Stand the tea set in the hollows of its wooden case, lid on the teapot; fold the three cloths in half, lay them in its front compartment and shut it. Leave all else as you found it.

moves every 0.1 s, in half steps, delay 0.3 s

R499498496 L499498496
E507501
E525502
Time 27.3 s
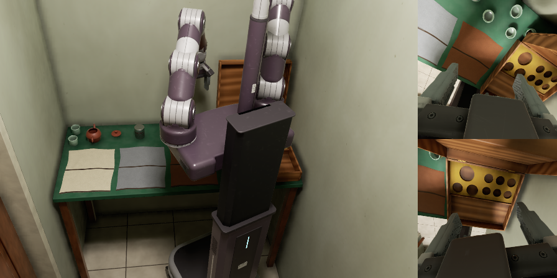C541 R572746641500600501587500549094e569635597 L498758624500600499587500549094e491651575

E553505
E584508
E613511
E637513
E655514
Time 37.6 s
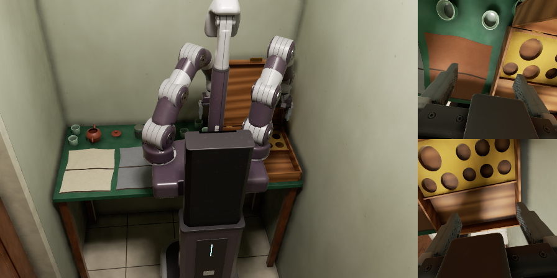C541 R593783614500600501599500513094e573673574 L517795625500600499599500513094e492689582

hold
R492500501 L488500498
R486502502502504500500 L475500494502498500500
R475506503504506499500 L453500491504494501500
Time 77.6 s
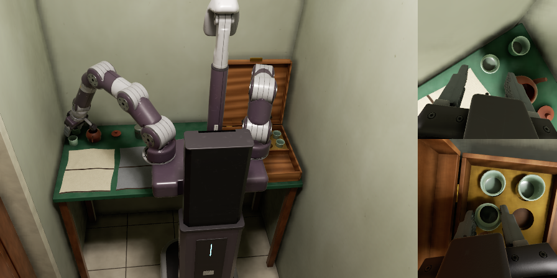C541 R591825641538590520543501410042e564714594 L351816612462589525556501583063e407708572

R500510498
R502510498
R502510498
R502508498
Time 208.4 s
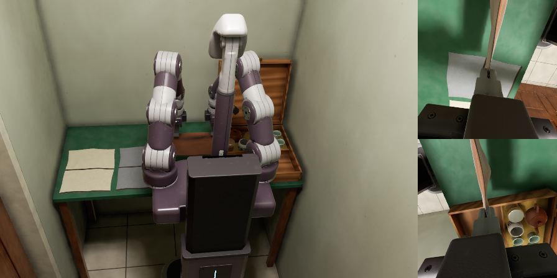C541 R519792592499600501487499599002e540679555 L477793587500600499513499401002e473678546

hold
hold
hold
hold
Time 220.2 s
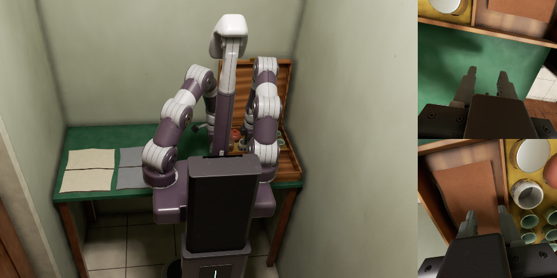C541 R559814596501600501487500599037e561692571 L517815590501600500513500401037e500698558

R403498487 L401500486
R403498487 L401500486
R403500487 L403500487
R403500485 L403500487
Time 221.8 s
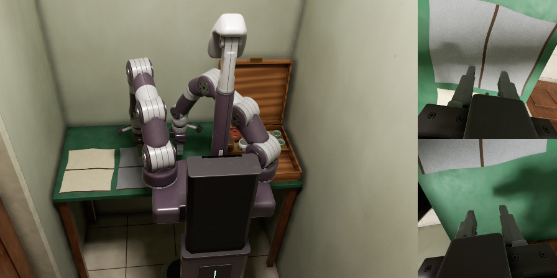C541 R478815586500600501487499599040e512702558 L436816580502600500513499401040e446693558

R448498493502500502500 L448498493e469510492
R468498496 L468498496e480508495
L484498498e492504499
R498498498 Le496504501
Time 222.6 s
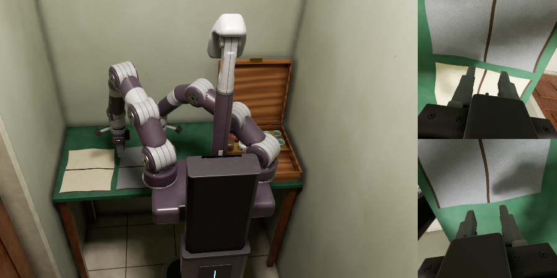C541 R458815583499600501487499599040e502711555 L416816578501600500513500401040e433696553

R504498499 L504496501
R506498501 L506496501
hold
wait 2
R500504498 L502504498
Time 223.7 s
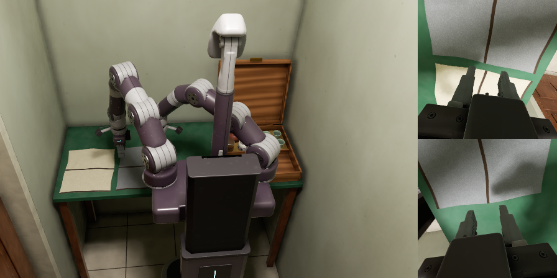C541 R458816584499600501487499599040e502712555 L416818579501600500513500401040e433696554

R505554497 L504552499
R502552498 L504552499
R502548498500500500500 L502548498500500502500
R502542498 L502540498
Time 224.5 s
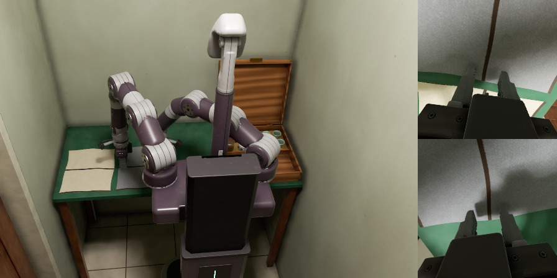C541 R458836584499600501487499599040e497727558 L417837579501600499513499401040e428713562

R502498498 L502498498
hold
hold
R502500498 L502500498
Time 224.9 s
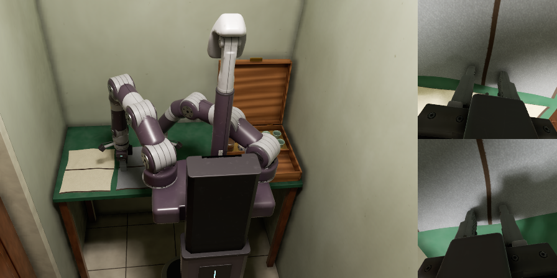C541 R458839584499600501487499599040e497729558 L417840579500600499513499401040e428715562

R502504498 L502502498
R502506498 L502502498
R502504498 L502502500
R502502498 L502502500
R502504498500500500497 L502502498
L502504498
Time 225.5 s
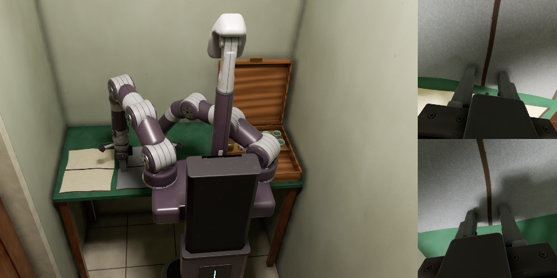C541 R458840583499600501487499599040e497730558 L417841579500600499513499401040e427715563

R502504500500500502497 L502504498500500500495
hold
R502504500500500500500
hold
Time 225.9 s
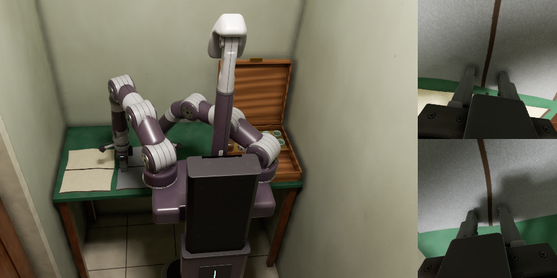C541 R458840583499600501487499599038e497730558 L417841579500600499514499401040e427716563

R502504500500500500495 L500502498500500500494
hold
R502502500502500500494 L502502498500500500495
hold
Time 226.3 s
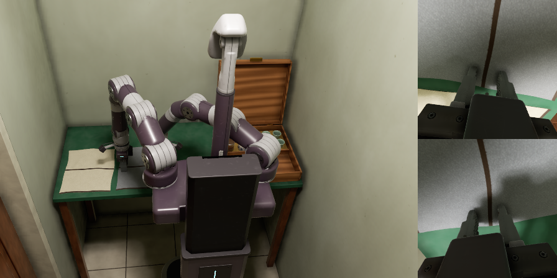C541 R458840583499600500487500599035e497731558 L417841579500600499514499401036e427716563

R502504498500500500495 L502504498500500500494
hold
R502504498500500500494 L502502498500500498495
hold
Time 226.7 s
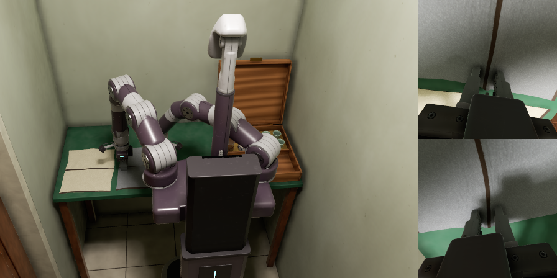C541 R458840584499600501487499599025e497730558 L417841579500600499514499401026e427716563

R502502498500500502494 L502504498500500500494
hold
R502504498500500500497 L502502498500500500497
hold
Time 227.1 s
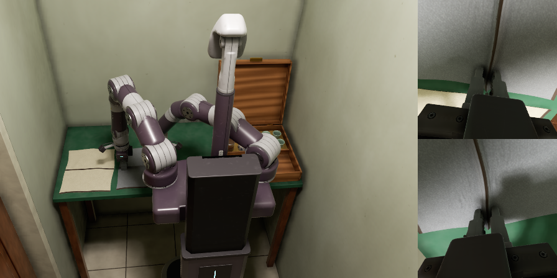C541 R458840583499600500487499599015e497731558 L417841579501600500514500401016e427716563

R502504498500500500497 L502502498500500500497
L502504498
hold
hold
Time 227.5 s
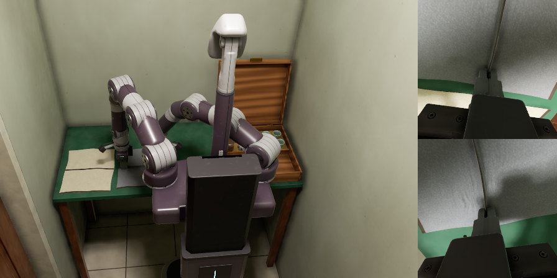C541 R458840583499600500487500599003e497731558 L417841579500600500514500401004e427716563

L502502500
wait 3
R502498498 L500498498
R502492498 L500490498
R502478498 L502478500
R502464498 L502464498
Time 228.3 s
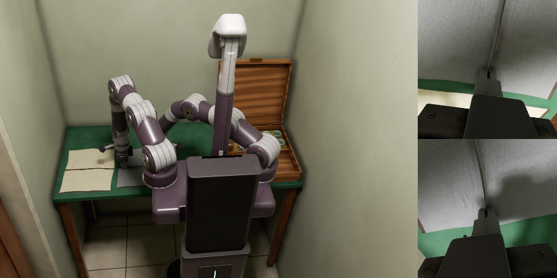C541 R458840583499600500487500599002e497731558 L417841579500600499514499401002e427716563

R502454498 L503454496
R502450498 L503450496
R502448498 L502448500
R502448498 L502448500
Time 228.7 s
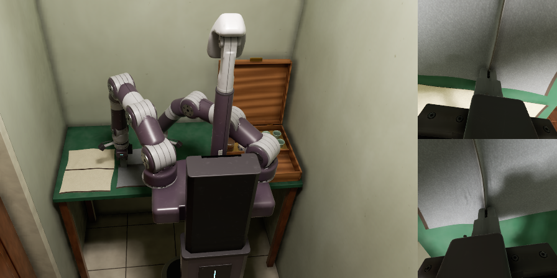C541 R458836584499600500487500599002e498727558 L417837579500600500514500401002e428712561

R502448498 L502448500
R502448498 L503450496
R502448498 L500448498
R502448500 L500448498
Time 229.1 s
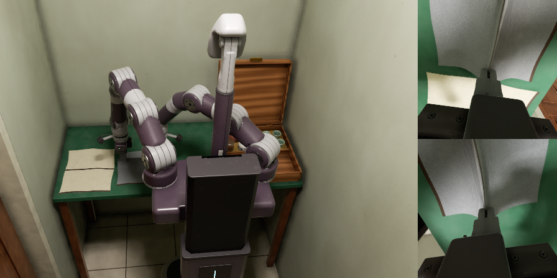C541 R458827583499600500487499599002e500719556 L417828579500600500514500401002e431703558

R502448500 L502448498498500500500
R502450498 L502450498
R502450498 L502450498
R500448498 L502450498
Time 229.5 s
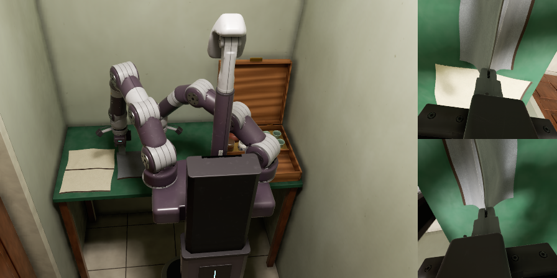C541 R458815584499600500487499599002e502711555 L417816579500600500514500401002e434695553

R502452498 L502452498
R502460498 L502460498
R502472498 L502472498
R502482498 L500482498
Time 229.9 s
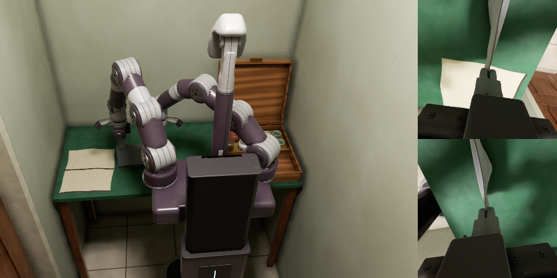C541 R458805584499600500487499599002e505705553 L417806579500600499514499401002e437688548

L500490498
hold
R502498498
hold
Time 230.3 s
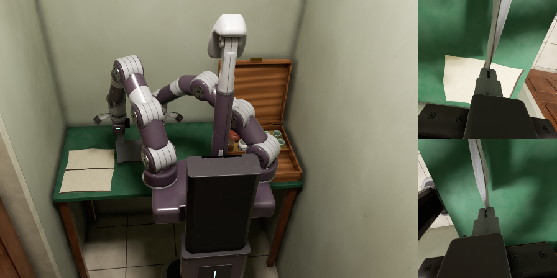C541 R458798583499600500487500599002e506701552 L417799579500600499514499401002e439685545

hold
hold
hold
hold
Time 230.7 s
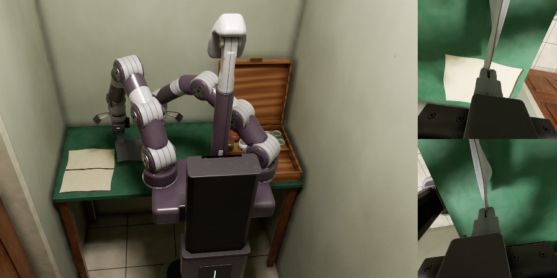C541 R458798583499600500487500599002e506701552 L417799579501600499514499401002e439684545

hold
R510496499 L510496497
R522494499 L523494497
R541490498 L541490498
R557488496 L557488498
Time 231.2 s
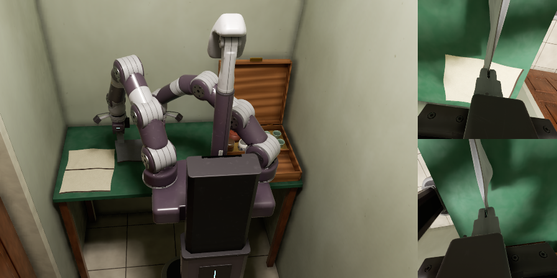C541 R458798583499600500487500599002e506701552 L417799579501600499514499401002e439684545

R571486496 L573486496
R581484497 L581484495
R585482498 L583482497
R585482496500500498500 L585482498
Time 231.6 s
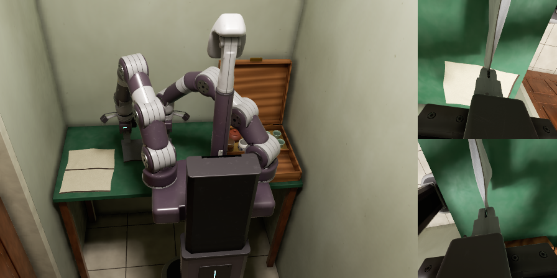C541 R467796583498600500487499599002e511696552 L426797578500600499514499401002e444682545

R585482496 L585484496
R585484498 L585484496
R585484498 L585484496
R585484496 L585482496500500498500
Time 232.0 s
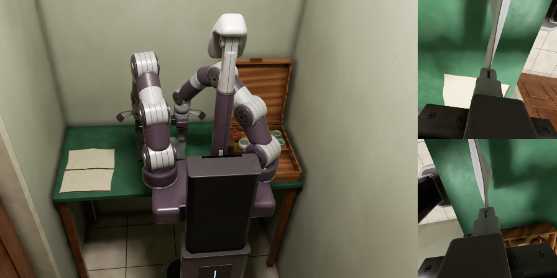C541 R485793583498600501487499599002e521687550 L443794578499600499514499401002e454678543

R585484496502500498500 L585484496
R585486496 L585486496
R585488496 L585488496
R583490495 L585488496
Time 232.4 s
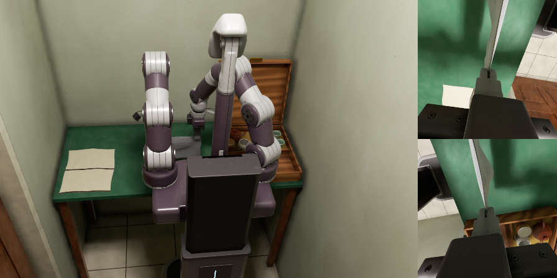C541 R502790582498600501487499599002e531681549 L460791577499600499514499401002e463675540

R584492493 L586490494
R584492491 L586494492
R584494491 L586496492501500496500
R584496491 L586496492
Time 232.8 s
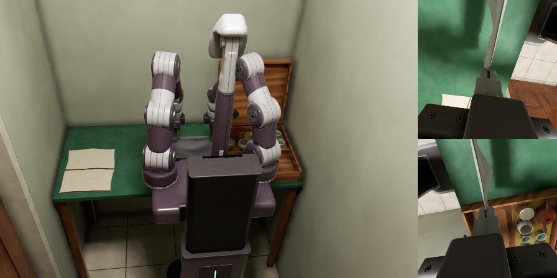C541 R520788582498600502487498599002e542676546 L478789576499600499513499401002e472674537

R584498493 L586496492
R584498491 L584498491
R584498491 L584500491
R584500491 L584500491
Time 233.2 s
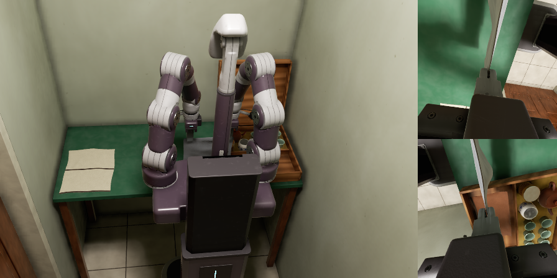C541 R535787580498600502487498599002e551673543 L493788574500600500513500401002e480674536

R584500493 L586498492
R584500491 L586500492
R584498491 L584500491
R584498491 L584498491
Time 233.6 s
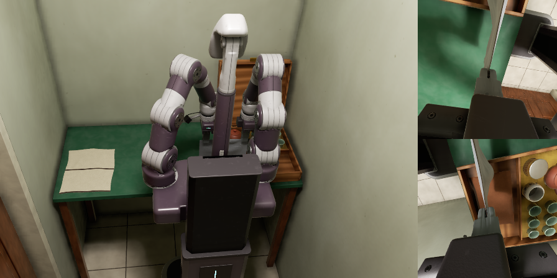C541 R553787579498600502487498599002e558672540 L511788573500600500513500401002e488676536

R584498493 L584498491
R582500493 L584500491
R582502493 L584502491
R582506493 L582506491
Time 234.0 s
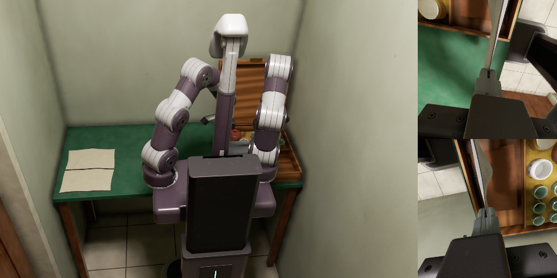C541 R573788577499600502487498599002e566671539 L531788571499600500513500401002e497679536

R570524490 L570524490
R554544489 L554544489
R531556492 L532558490
R511556493 L511558491
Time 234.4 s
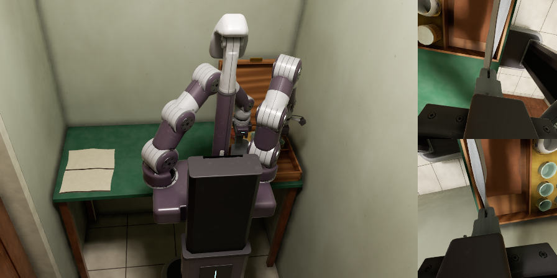C541 R590789575499600502487498599002e573673540 L548790569499600500513500401002e507684536

R501544496 L501544494
R498528498 L498528498
R497520504500500498500 L497520504
R496518512498500498500 L496520512498500500500
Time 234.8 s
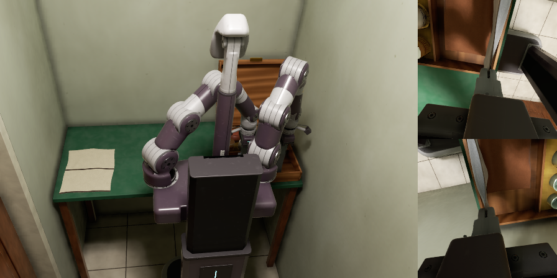C541 R596800573500600501487499599002e581679548 L554801567500600499513499401002e515692539

R496518518 L496518518
R495518520498500500500 L496518518498500500500
R496518518498500500500 L496518516498500500500
R496516516498500500500 L496518516498500500500
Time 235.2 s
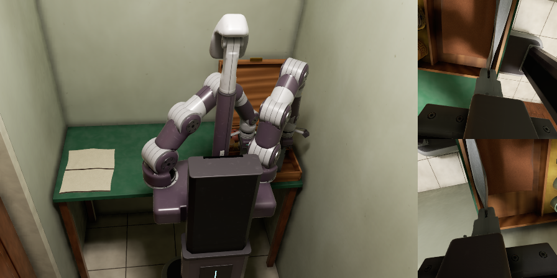C541 R596805575501600501487499599002e583682553 L554806568500600499513499401002e517695541

R496516516498500500500 L496516518
R496516516 L496516516498500498500
R497510510 L497510510
hold
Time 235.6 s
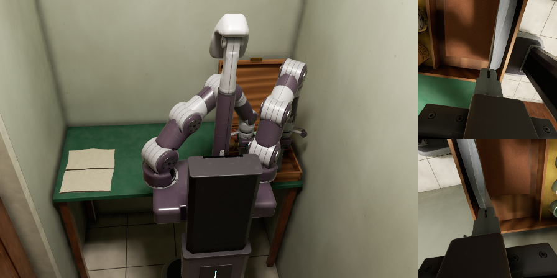C541 R595809579501600499487501599002e584686558 L553810573500600497513497401002e518699545

R499498496500500500500
hold
R498498498
hold
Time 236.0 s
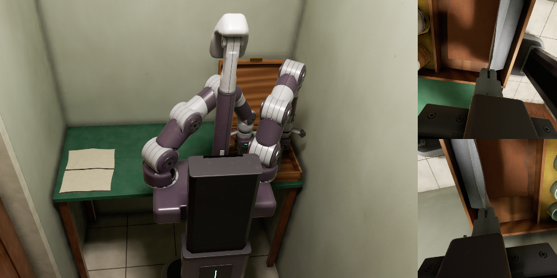C541 R595811581501600499487502599002e584689561 L553812575501600496513496401002e518701547

R496496499 L496500497
hold
L496498497
R496498497
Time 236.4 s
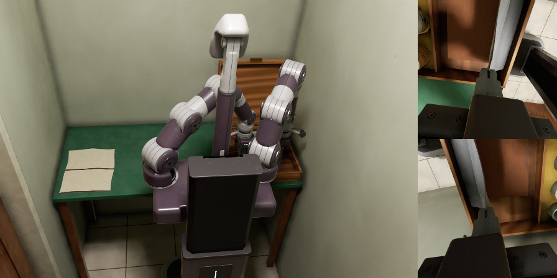C541 R595811581501600498487502599002e584689561 L553812575501600496513496401002e518701547

hold
hold
hold
hold
R498500500 L498500500
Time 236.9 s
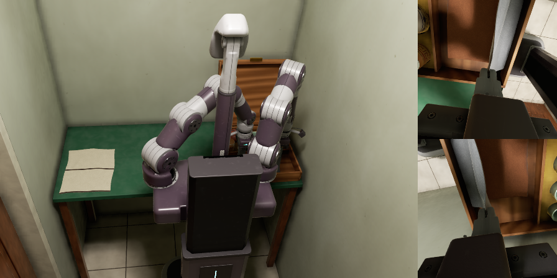C541 R595811581501600498487502599002e583688561 L552812574501600496513496401002e517701547

R497504504498500500500 L498504502498500500500
R497510508 L497510508
R498514512496500499500 L496514512496500499500
R496518514496500499500 L496518516496500499500
R496520518496500499500 L496522518496500499500
R496522518496500499500 L496522518496500499500
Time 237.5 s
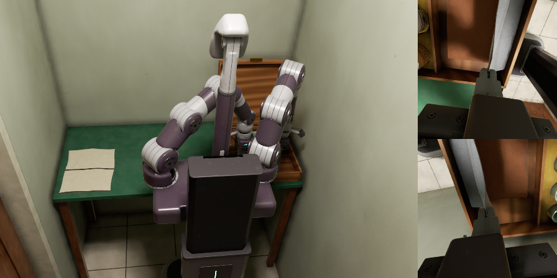C541 R594812582501600497487503599002e584690562 L552813575501600495513495401002e518703548

R496522518494498497500 L496522518494500499500
R496522518494500497500 L496522518494500499500
R496522518494500499500 L495520520494500499500
R495522520496500499500 L495520520496500499500
